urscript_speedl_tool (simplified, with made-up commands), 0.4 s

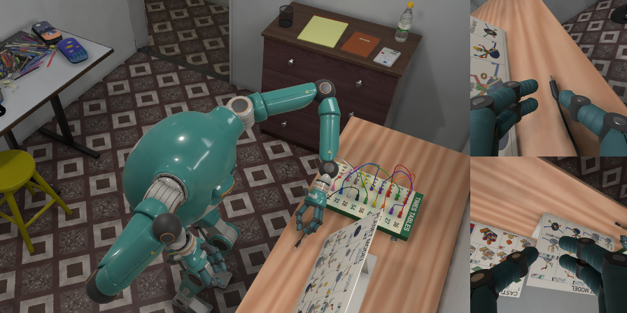R -41 1113 636, 50 86 -4, -1 4 100, 22, tips 0 -20 145, 12 19 146, -12 19 146. L 251 1380 974, -41 53 -74, -59 47 66, 22, tips 0 20 145, 12 -20 147, -12 -19 146. Base. Camera 2193, 0 72 69, 100 0 0

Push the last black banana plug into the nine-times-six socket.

right: speedl(in_tool([0.000, 0.000, 0.000, 0.00, 0.00, 0.00]), a=5)
right: rq_move(209)
right: set_thumb([0.000, 0.000, 0.000])
right: set_index([0.000, 0.000, 0.000])
right: set_middle([0.000, 0.000, 0.000])
left: speedl(in_tool([-0.008, 0.010, 0.063, -0.02, 0.01, 0.02]), a=5)
left: rq_move(224)
left: set_thumb([0.000, -0.016, -0.005])
left: set_index([0.000, 0.012, -0.003])
left: set_middle([0.000, 0.011, -0.003])
set_base([0.000, 0.000, 0.000])
